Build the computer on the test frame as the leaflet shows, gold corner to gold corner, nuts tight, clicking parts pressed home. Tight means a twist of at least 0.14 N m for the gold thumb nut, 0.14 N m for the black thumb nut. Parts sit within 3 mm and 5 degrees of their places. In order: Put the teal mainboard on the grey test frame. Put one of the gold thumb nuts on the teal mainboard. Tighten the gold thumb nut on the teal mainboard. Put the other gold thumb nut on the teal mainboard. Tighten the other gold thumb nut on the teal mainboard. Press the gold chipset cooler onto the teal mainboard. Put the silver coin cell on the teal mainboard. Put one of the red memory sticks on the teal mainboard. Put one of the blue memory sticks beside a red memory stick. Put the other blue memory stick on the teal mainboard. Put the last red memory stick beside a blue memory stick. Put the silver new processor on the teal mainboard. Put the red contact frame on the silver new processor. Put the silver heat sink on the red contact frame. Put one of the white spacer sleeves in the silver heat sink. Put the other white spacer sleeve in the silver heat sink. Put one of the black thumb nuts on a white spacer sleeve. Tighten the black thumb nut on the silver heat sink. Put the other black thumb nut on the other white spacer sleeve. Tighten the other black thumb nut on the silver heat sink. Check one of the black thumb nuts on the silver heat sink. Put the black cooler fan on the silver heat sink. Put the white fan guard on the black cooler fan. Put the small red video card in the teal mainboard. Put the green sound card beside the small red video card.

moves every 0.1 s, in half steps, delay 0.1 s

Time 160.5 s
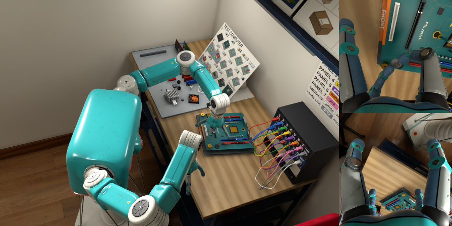C547 R530768419500600500486500599126t500427623i572500623m500572623r428500623e497722355 L572807504499600500544500590015t500515611i586500617m500487611r411500614e536749566

L517544466t500497499i499500500
L506542489499498499500
L499524499t500498499i499500500m500503498
Li501500500
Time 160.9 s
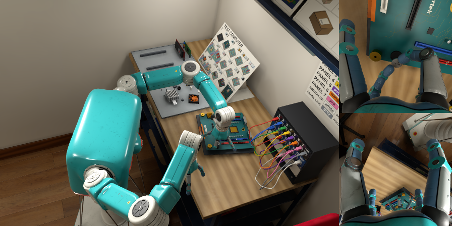C547 R530768419500600500486500599126t500427623i572500623m500572623r428500623e497722355 L577816495500600500541500591015t500515612i584500617m500487611r411500614e540754556

L499498501r499500499
Li501500499
hold
L497502500503500500500
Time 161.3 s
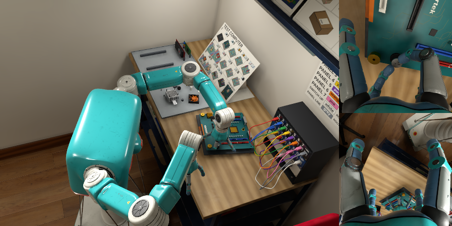C547 R530768419500600500486500599126t500427623i572500623m500572623r428500623e497722355 L577817495500600500541500591015t500515612i586500617m500487611r411500615e540755556

L496508499506500500500
L497510497
L499508499
L499504501
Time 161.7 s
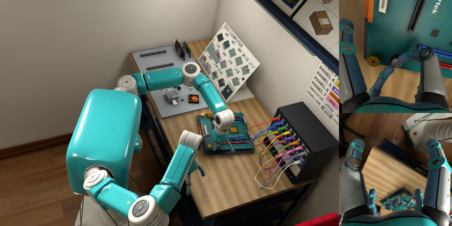C547 R530768419500600500486500599126t500427623i572500623m500572623r428500623e497722355 L577819495500600503541498591015t500515612i586500616m500487611r412500616e540756555

L499500501
hold
hold
L499506501501500501500
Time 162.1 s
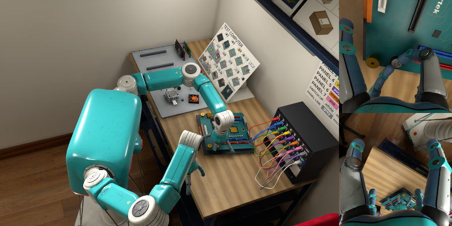C547 R530768419500600500486500599126t500427623i572500623m500572623r428500623e497722355 L577820495500600503541498591015t500515611i586500616m500487611r412500616e540756555

L499514501
L497520500503500503500
L497524500
L497524503t500497500i500500501m500504500
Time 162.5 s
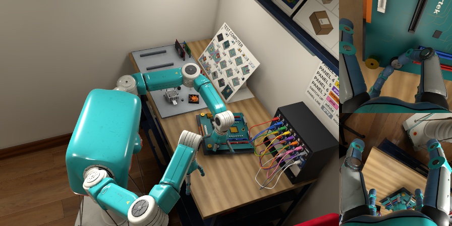C547 R530768419500600500486500599126t500427623i572500623m500572623r428500623e497722355 L577821495499600503541497591015t500515610i586500616m500487609r412500616e541757554

L497522503i498500501m500505500r498500499
L497514503t500496500i496500502r499500499
L497508503i496500502m500506499
L499500501i497500502r501500501
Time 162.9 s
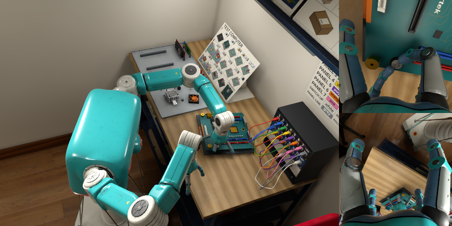C547 R530768419500600500486500599126t500427623i572500623m500572623r428500623e497722355 L577821495499600504541497591015t500516609i584500617m500487609r412500615e541757554

L497496500i497500502r504500502
L497496500
hold
Lr504500502
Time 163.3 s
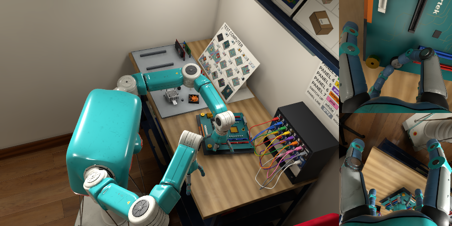C547 R530768419500600500486500599126t500427623i572500623m500572623r428500623e497722355 L577820495498600504541497591015t500515611i580500620m500487611r416500617e541756554

Lt500497499m500505498
Lt500498499i503500499m500504498r501500500
L499504501i504500498r498500499
L499510501i504500498r496500498
L499516501t500497499i502500498
L499520501501500501500t500497499m500505498r499500500
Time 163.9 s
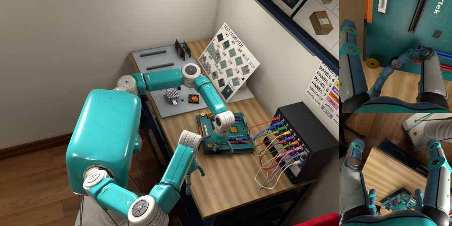C547 R530768419500600500486500599126t500427623i572500623m500572623r428500623e497722355 L576820495499600504541497591015t500515610i584500618m500487610r416500617e541757554

L499526501t500496499i499500500r502500501
L499530501i498500501r503500502
L499530501i497500502
L499528501i496500502r503500502
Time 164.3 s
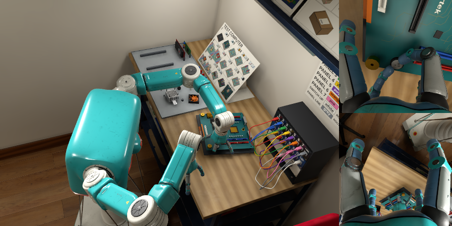C547 R530768419500600500486500599126t500427623i572500623m500572623r428500623e497722355 L576821495499600504541497591016t500516609i583500618m500487608r417500618e541757554

L499520501i497500502
L499512501
L499502501
L499496501
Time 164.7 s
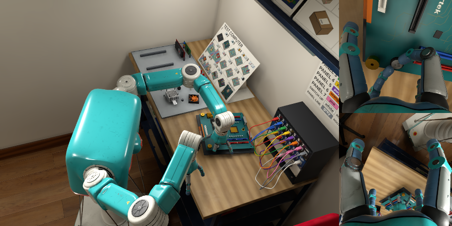C547 R530768419500600500486500599126t500427623i572500623m500572623r428500623e497722355 L577821495499600504541497591015t500516609i580500620m500487609r419500620e541757554

L499496501i499500500m500506498
hold
hold
L499506501
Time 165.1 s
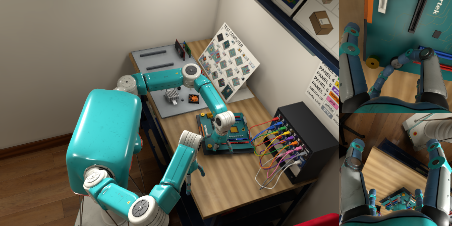C547 R530768419500600500486500599126t500427623i572500623m500572623r428500623e497722355 L577820495498600504541497591015t500515611i579500620m500487611r419500620e541757554

L499514501i501500500
L499520501503500500500
L499526501
L499532501i499500500m500506499
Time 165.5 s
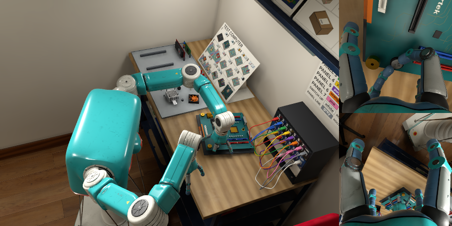C547 R530768419500600500486500599126t500427623i572500623m500572623r428500623e497722355 L576821495499600505541496591015t500516610i580500620m500487609r419500620e541757553

L499536501
L499536501
hold
L500528503
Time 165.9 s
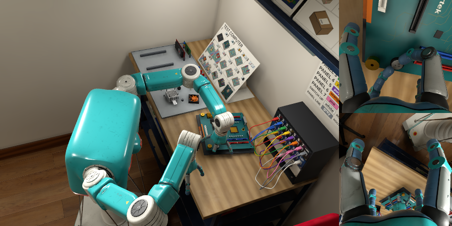C547 R530768419500600500486500599126t500427623i572500623m500572623r428500623e497722355 L576821495500600505541496591016t500516608i579500620m500487607r419500620e541757553

L500522503
L500514503
L500508503
L499502501
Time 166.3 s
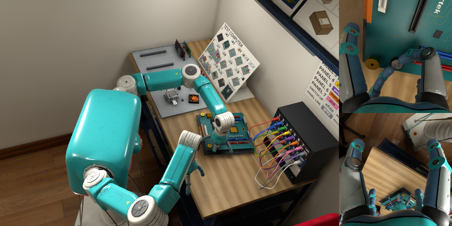C547 R530768419500600500486500599126t500427623i572500623m500572623r428500623e497722355 L576821495499600505541496591016t500516609i579500620m500487609r419500620e541757553

L499498501
L499498501500500500500m500506498
L499500501t500496498
hold
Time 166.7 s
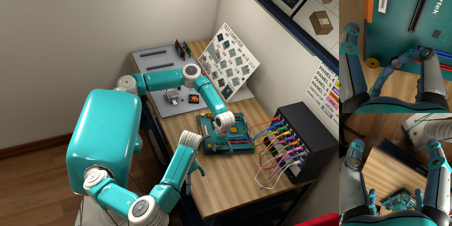C547 R530768419500600500486500599126t500427623i572500623m500572623r428500623e497722355 L577820495498600505541496591015t500515611i579500620m500487611r419500620e541756553

hold
L499494501499500499500
L499486501497500494500
Lt500497498
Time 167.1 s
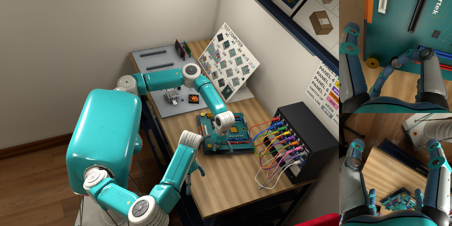C547 R531768419500600500486500599126t500427623i572500623m500572623r428500623e497722355 L577820495499600505541496591015t500515611i579500620m500487611r419500620e541756554

Lt500498499i503500499m500504497r499500499e499490501
Li505500498r497500498
L499496499i505500498r496500497
Li503500498r496500498
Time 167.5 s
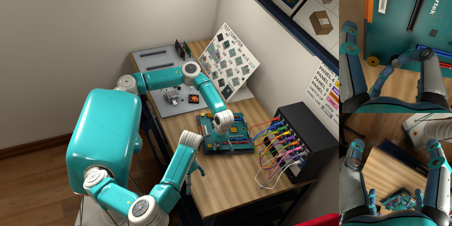C547 R530768419500600500486500599126t500427623i572500623m500572623r428500623e497722355 L577819495501600504541496591015t500515611i583500618m500487611r418500619e540754555

hold
L497498500
L497502500501500504500i502500499r499500499
L499506501503500506500
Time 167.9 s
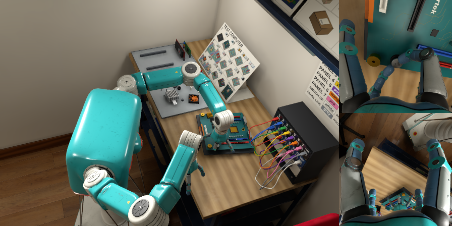C547 R530768419500600500486500599126t500427623i572500623m500572623r428500623e497722355 L576819495501600504541496591015t500515611i585500617m500487611r414500617e540754554

L499508501
L499506501
hold
hold
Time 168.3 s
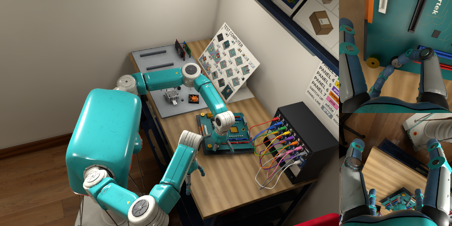C547 R530768419500600500486500599126t500427623i572500623m500572623r428500623e497722355 L576820495499600505541496591014t500515611i586500616m500487610r414500616e541755553

L499512501i499500500m500505498r501500500
L499518501t500497498i499500501r502500501
L499522501503500500500t500496498i497500502r503500502
L497526503i496500502m500506498r503500502
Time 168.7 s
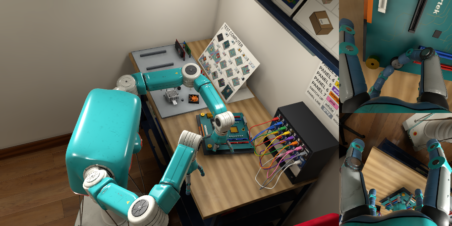C547 R530768419500600500486500599126t500427623i572500623m500572623r428500623e497722355 L576821495499600505541496591015t500516610i586500617m500487609r415500617e541756553

Li498500501m500505499r504500503
Li498500501r504500502
L497516503i497500501
L497508503
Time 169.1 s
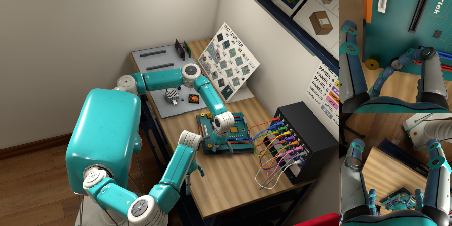C547 R530768419500600500486500599126t500427623i572500623m500572623r428500623e497722355 L576821495500600506541495591016t500516609i582500619m500487608r419500619e541756553

L497502503
L499496501
Lm500506498
L497498500i500500501
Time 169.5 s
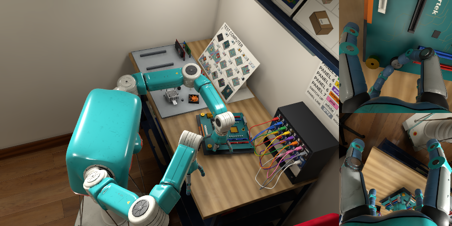C547 R530768419500600500486500599126t500427623i572500623m500572623r428500623e497722355 L577820495499600506541495591015t500515610i579500620m500487610r420500620e541755553

Li501500500
hold
L499500501i499500500
L499506501t500497499
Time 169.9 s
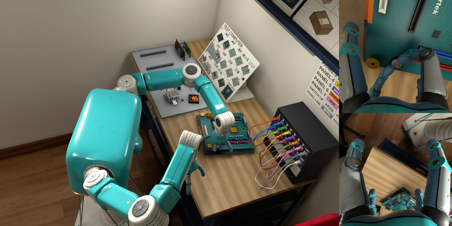C547 R530768419500600500486500599126t500427623i572500623m500572623r428500623e497722355 L576820495499600506541495591015t500515611i580500620m500487610r420500620e541755553

L499512501i501500500
L499518501i501500500
L499522501m500506497
L499528501t500496499i499500500
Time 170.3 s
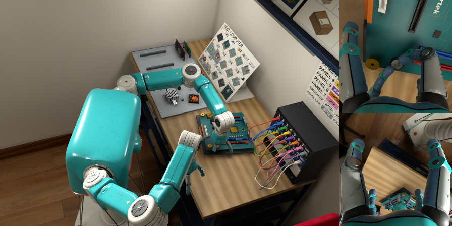C547 R530768419500600500486500599126t500427623i572500623m500572623r428500623e497722355 L576821495499600506541495591015t500516610i580500620m500487609r420500620e541756553

L499532501
Li499500500m500505500
hold
L499522501
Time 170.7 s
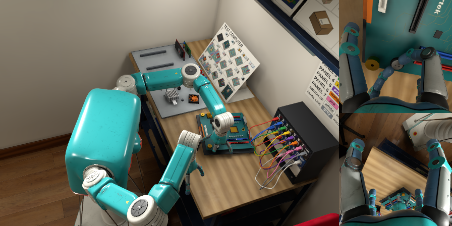C547 R530768419500600500486500599126t500427623i572500623m500572623r428500623e497722355 L576821495500600506541495591016t500516608i579500620m500487607r420500620e541756553

L499512501
L499504501
L499498501
L499498501501498501500
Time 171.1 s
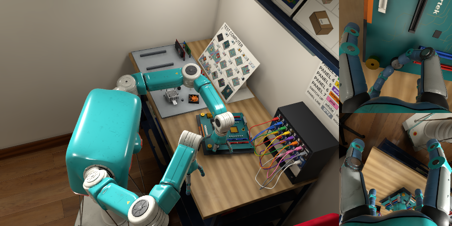C547 R530768419500600500486500599126t500427623i572500623m500572623r428500623e497722355 L576821495499600506541495591015t500515610i579500620m500487609r420500620e541756553

hold
Lm500506497
hold
hold
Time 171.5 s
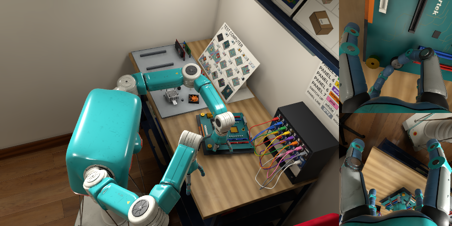C547 R530768419500600500486500599126t500427623i572500623m500572623r428500623e497722355 L576820495499600507541494591015t500515611i579500620m500487610r420500620e541755553

L499508501
L499516501
L499522501
L499528501501502501500
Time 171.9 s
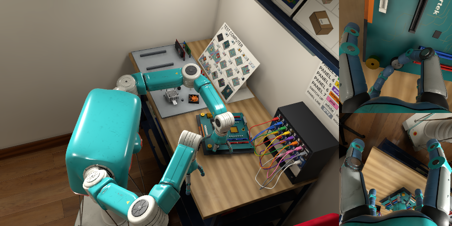C547 R530768419500600500486500599126t500427623i572500623m500572623r428500623e497722355 L576821495499600507541494591015t500515610i579500620m500487609r420500620e541756553

L499532501
L499538504
L499538504
hold
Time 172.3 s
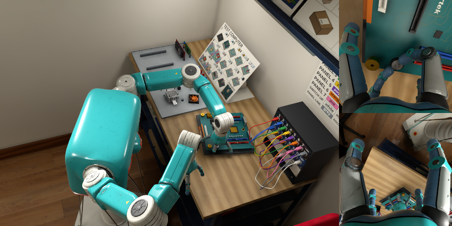C547 R530768419500600500486500599126t500427623i572500623m500572623r428500623e497722355 L576821495500600507541494591016t500516608i579500620m500487607r420500620e541756553

L500528503
L500522503
L500516503
L499508501
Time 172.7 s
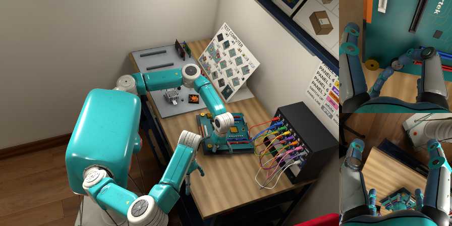C547 R530768419500600500486500599126t500427623i572500623m500572623r428500623e497722355 L576821495500600507541494591016t500516608i579500620m500487607r420500620e541756552

L499504501
L499498501
hold
hold
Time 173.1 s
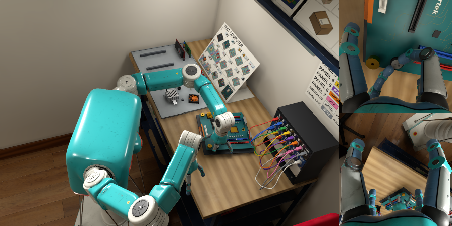C547 R530768419500600500486500599126t500427623i572500623m500572623r428500623e497722355 L576820495499600507541494591015t500515610i579500620m500487610r420500620e541756552

hold
L499502501t500498499m500503499
Lt500500499m500501500
Lt500502500m500498500
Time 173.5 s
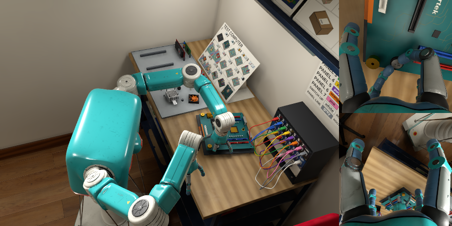C547 R530768419500600500486500599126t500427623i572500623m500572623r428500623e497722355 L576820495499600507541494591015t500515611i579500620m500487610r420500620e541756552

Lt500503500m500497500
Lt500503500m500496500
hold
Lt500502501
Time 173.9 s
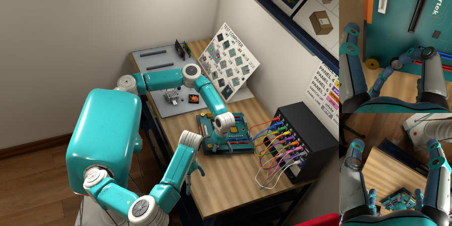C547 R530768419500600500486500599126t500427623i572500623m500572623r428500623e497722355 L576821495498600507541494591019t500518610i579500620m500485609r420500620e541756552

Lm500497502
L500494500497496500500m500496502
L503486500491488497500m500496503
L503484500489488497500t500495500i517500488m500502502r483500489
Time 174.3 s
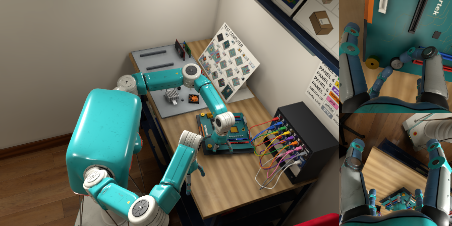C547 R530768419500600500486500599126t500427623i572500623m500572623r428500623e497722355 L577820495498600506539496592023t500519611i579500620m500483610r420500620e541756553

hold
L500494500499498499500t500495500m500505500
Lt500496500m500505500
Lt500496500m500505500
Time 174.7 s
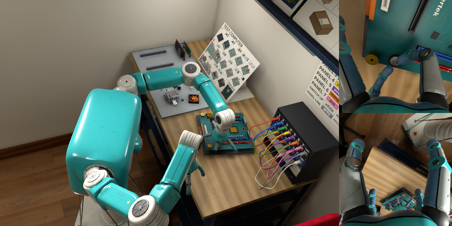C547 R530768419500600500486500599126t500427623i572500623m500572623r428500623e497722355 L577819495500600501535499594015t500514611i594500609m500486611r405500609e540755555

Lt500496500m500505500
Lt500496501i501500500m500505500
Lt500496501m500505500
Lt500495500m500505500
